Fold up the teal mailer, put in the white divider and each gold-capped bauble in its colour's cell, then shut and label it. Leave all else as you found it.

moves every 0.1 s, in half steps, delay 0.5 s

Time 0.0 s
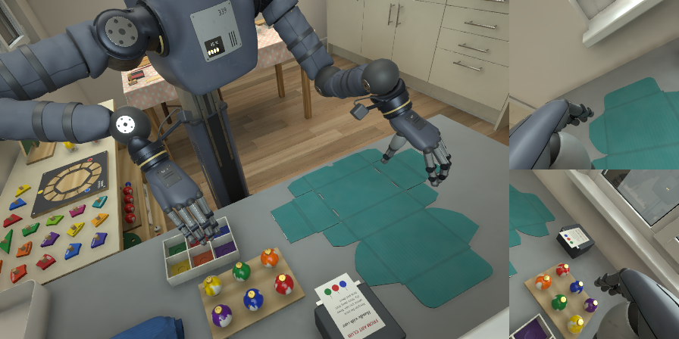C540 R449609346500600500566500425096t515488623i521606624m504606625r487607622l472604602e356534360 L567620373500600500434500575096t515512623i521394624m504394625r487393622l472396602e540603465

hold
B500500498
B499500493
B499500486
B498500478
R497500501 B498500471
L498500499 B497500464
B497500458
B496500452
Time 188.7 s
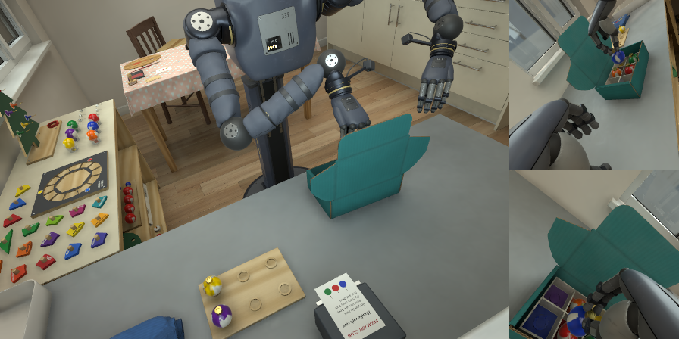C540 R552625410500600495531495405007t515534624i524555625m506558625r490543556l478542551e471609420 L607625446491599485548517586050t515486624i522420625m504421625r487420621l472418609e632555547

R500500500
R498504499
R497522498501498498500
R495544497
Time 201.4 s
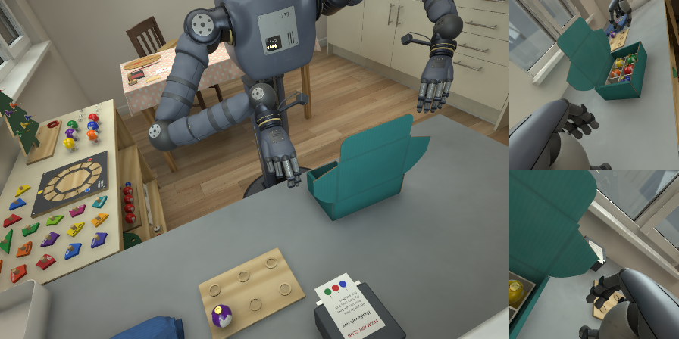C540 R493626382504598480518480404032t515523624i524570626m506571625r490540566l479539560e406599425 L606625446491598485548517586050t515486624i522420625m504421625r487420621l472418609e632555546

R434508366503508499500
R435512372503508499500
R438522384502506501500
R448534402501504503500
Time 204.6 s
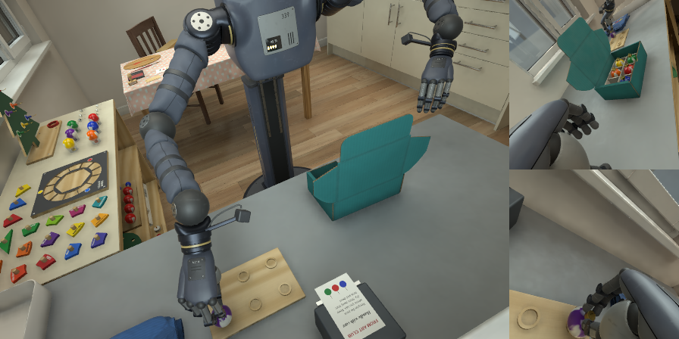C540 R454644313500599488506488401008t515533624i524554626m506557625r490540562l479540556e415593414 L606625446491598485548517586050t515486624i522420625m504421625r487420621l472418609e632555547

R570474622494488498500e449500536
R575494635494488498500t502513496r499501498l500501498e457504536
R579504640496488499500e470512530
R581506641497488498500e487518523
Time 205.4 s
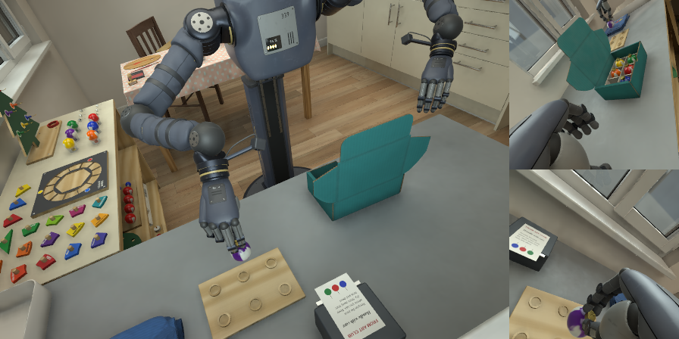C540 R472622345502598482515482403007t515533624i523553625m507557625r490542556l478541551e400589422 L606625446491598485548517586050t515486624i522420625m504421625r487420621l472418609e632555546

R626504585498492499500
R638504564498492499500
R644502551498494499500e647542476
R645500547498494499500e647526483
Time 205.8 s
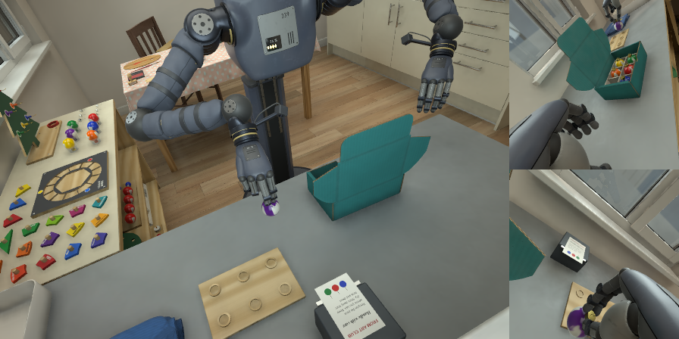C540 R491623373505597478523477405007t515533624i523553625m507557625r490543556l478542551e404596424 L606625446491598485548517586050t515486624i522420625m504421625r487420621l472418609e632555546

R644500544497494498500e644516494
R641502545497494498500e639508505
R633508542498494499500e626502513
R617514538498494499500e606498521
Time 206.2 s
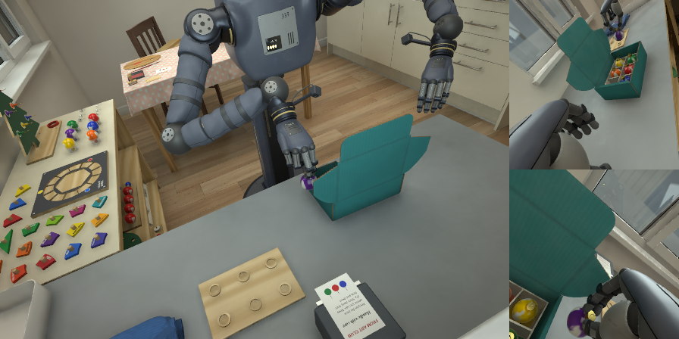C540 R519623388507597477528475407007t515533624i523553625m507557625r490543556l478542551e431608419 L607625446491599485548517586050t515486624i522420625m504421625r487420621l472418609e632555546

R575530524e560504521
R532540510498498499500
R506532502498500499500
hold
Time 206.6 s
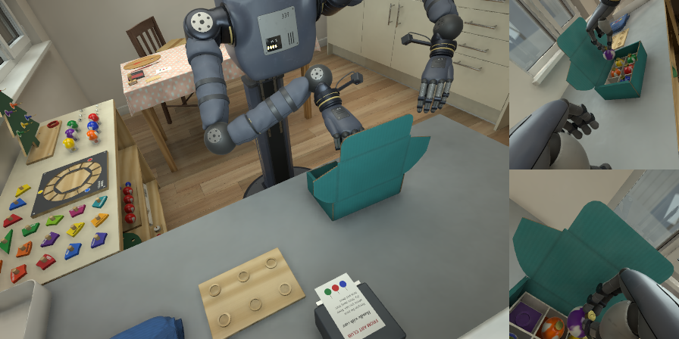C540 R549624397509596475532474409007t515533624i523553625m507557625r490543556l478542551e461610419 L607625446491599485548517586050t515486624i522420625m504421625r487420621l472418609e632555546

hold
hold
R503524492
R505548486
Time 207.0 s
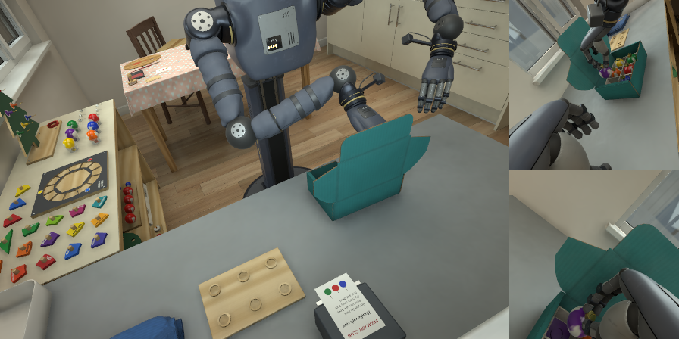C540 R559630401509596474533472410007t515533624i523553625m507557625r490543556l478542551e469612423 L607625446491598485548517586050t515486624i522420625m504421625r487420621l472418609e632555546

R505562486
R504560491
R502546497e491510506
R500530500
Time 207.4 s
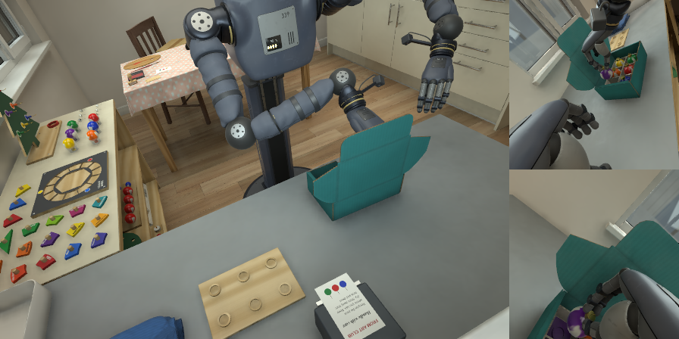C540 R560632400509596474533472410007t515533624i523553625m507557625r490543556l478542551e469612423 L607625446491598485548517586050t515486624i522420625m504421625r487420621l472418609e632555546

R500514500
hold
hold
Rt502510497i499495498m499496498
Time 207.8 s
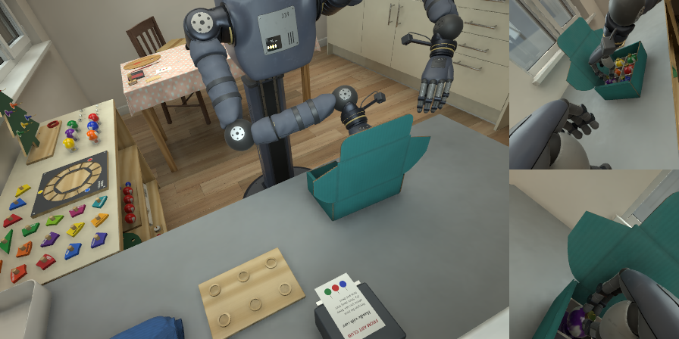C540 R561644398509596474533472410007t515533624i523553625m507557625r490543556l478542551e467615426 L607625446491598485548517586050t515486624i522420625m504421625r487420621l472418609e632555546

Rt501503499i500498499m500498499
Rt500499500i500501500m500501500
Rt500498500i500502500m500502500
Rt500497500i500503500m500503500
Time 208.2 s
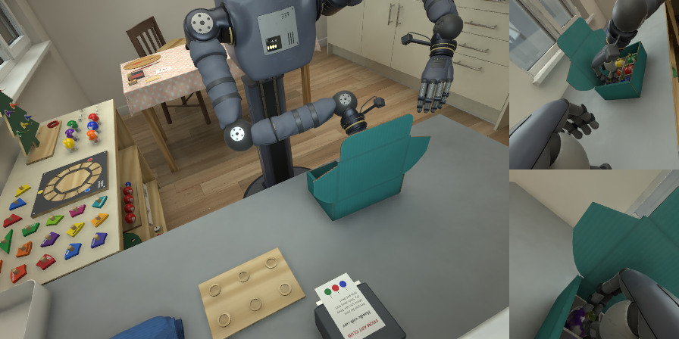C540 R561646398510596474533472410007t515533624i523554625m507557625r490543556l478542551e467615426 L606625446491598485548517586050t515486624i522420625m504421625r487420621l472418609e632555546

Rt500496500i500504500m500504500
Rt500488500i499515500m500511500r500498504l500499504
Rt500493500i500513500l500499503
Rm500509500r500498506l501498506
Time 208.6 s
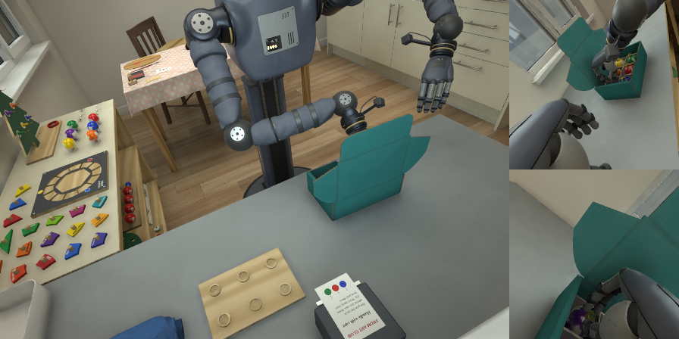C540 R561646398509596474533472410010t515532624i524556626m507559625r490543556l478542551e467615426 L607625446491598485548517586050t515486624i522420625m504421625r487420621l472418609e632555546

Rm500506500l500499503
Rt501501500r500500504l500500503
Rr500500502l500500502
R498496499m500501500r500500502
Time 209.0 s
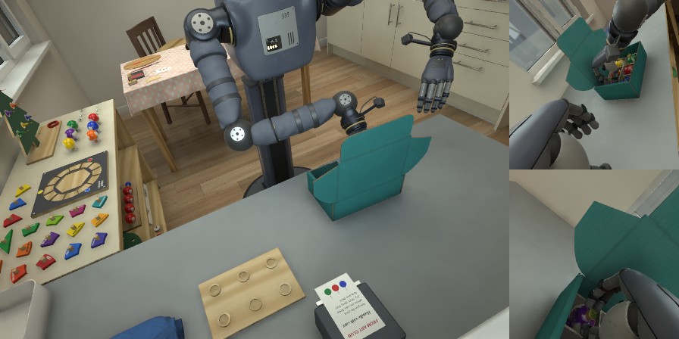C540 R561646398509596474533472410030t515523624i523568625m506568625r490541559l478541554e467616426 L607625446491598485548517586050t515486624i522420625m504421625r487420621l472418609e632555547

R493480507t500499500r500500502l501500501
R486458514m499499500l501500501
R468432519502498497500m500498500
R447418515504500493500m500497500e461488476
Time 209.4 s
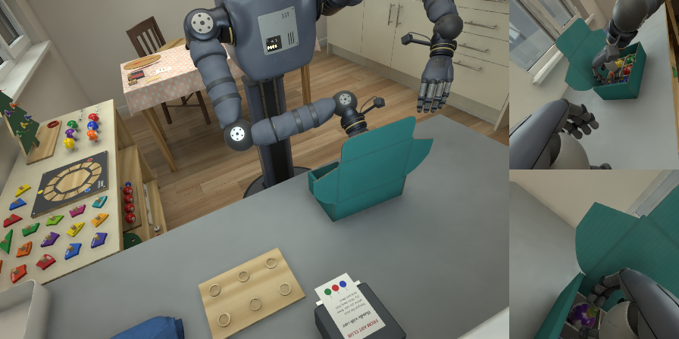C540 R561646398509596474533472410032t515524624i524570625m506573625r490541564l478540558e467615426 L607625446491598485548517586050t515486624i522420625m504421625r487420621l472418609e632555547

R415428498509500487500e420490475
R389444478513500480500e380496484
R374456468517500475500e354494495
R373460467518500473500e344484506
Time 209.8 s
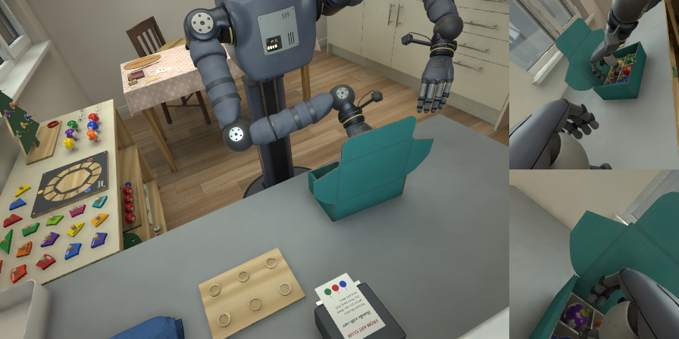C540 R557637401511596475533472410033t515523624i524570625m506572625r490541566l479539559e465615425 L607625446491598485548517586050t515486624i522420625m504421625r487420621l472418609e632555547

R375462467518500473500e341470518
R380464467518500473500e343454529
R395470473516500477500e362444533
R415476479512500482500
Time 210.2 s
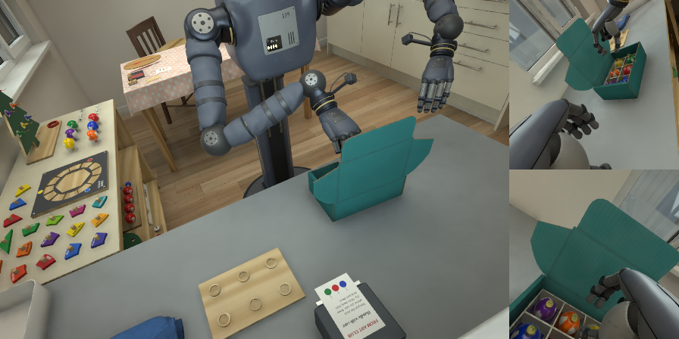C540 R537624398524596483529476407032t515523624i524570625m506570625r490541566l479539559e442613421 L607625446491598485548517586050t515486624i522420625m504421625r487420621l472418609e632555546

R453486488
R484494494504500498500
hold
hold
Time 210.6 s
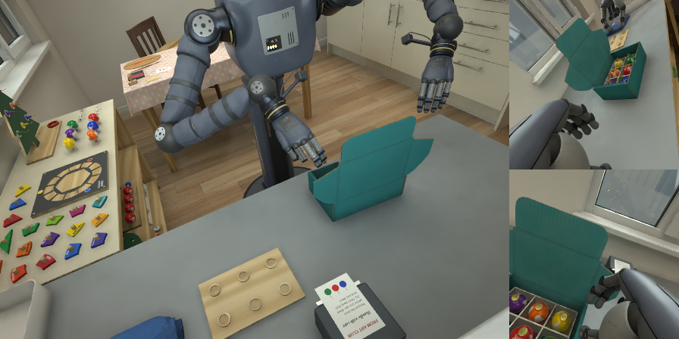C540 R512617392541591495526483405032t515523624i524570625m506570625r490541566l479539559e409605427 L606625446491598485548517586050t515486624i522420625m504421625r487420621l472418609e632555546

hold
R499500502t500496501i500505501m500502501r500499501
Rt499486502i499517502m500511502r500497512l501498506
Rt500474501i498526501m499524502r499508538l501500526
